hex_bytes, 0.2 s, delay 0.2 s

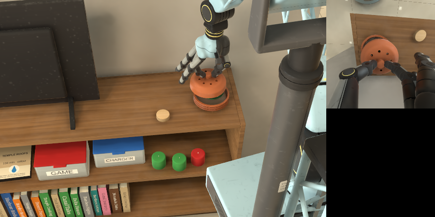R 132 1229 1304, -5 100 2, -99 -5 -9, 16, tips 0 -21 175, 30 98 175, 0 18 178, -30 103 173. Base. Camera 1358, -2 73 68, 100 2 0

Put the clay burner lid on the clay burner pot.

81F7F288F80A7BF7FCFDB800800800800800800800800800800800800800800800
